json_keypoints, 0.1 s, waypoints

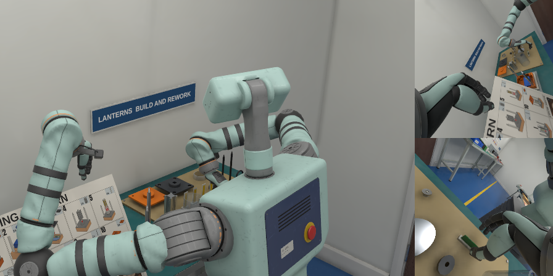R 372 -300 53, -1 0 -100, -100 7 1, 38, tips 13 14 104, 20 64 105, 5 65 105. L 426 199 324, 10 -14 -99, -58 80 -17, 9, tips 13 -29 105, 18 -50 105, 4 -50 106. Base. Camera -573 1013 957, 57 -73 -39, -78 -63 5
{"right": {"points": [372.4, -299.9, 173.0, 400.8, -302.0, 52.9, 342.7, -297.8, 53.2], "thumb": [12.6, 13.7, 104.2], "index": [20.4, 64.3, 105.0], "middle": [5.4, 64.7, 105.2]}, "left": {"points": [413.5, 215.1, 442.3, 417.5, 210.0, 321.6, 434.0, 187.2, 326.5], "thumb": [12.9, -29.0, 104.8], "index": [17.7, -50.3, 105.5], "middle": [3.5, -49.9, 105.6]}, "base": [0.0, 0.0, 0.000]}

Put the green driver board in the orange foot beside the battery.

{"right": {"points": [371.7, -299.0, 169.4, 400.2, -300.6, 49.4, 342.8, -297.3, 49.5], "thumb": [12.6, 14.3, 104.1], "index": [20.4, 63.6, 105.0], "middle": [5.4, 63.9, 105.1]}, "left": {"points": [413.4, 215.3, 442.2, 417.5, 210.2, 321.6, 433.9, 187.5, 326.4], "thumb": [12.8, -28.2, 104.7], "index": [17.7, -50.8, 105.8], "middle": [3.5, -50.3, 105.6]}, "base": [0.3, 0.4, 0.000]}
